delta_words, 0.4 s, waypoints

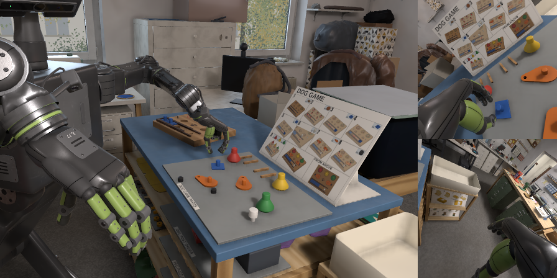R -130 268 365, 0 100 0, 97 0 -25, 96, tips 15 -12 123, 21 106 124, 4 106 125, -13 107 122, -28 104 102. L 41 453 1070, 0 100 0, -91 0 -42, 25, tips 15 -27 124, 24 -67 125, 6 -67 125, -10 -40 66, -21 -39 59. Base. Camera 526, 1 36 93, 100 -4 0

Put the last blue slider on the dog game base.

R right 0 L right 5 down 8 near 10 tipaway 0 open 1t500500500i500500500m500500500r500500499l500500500 B500500500
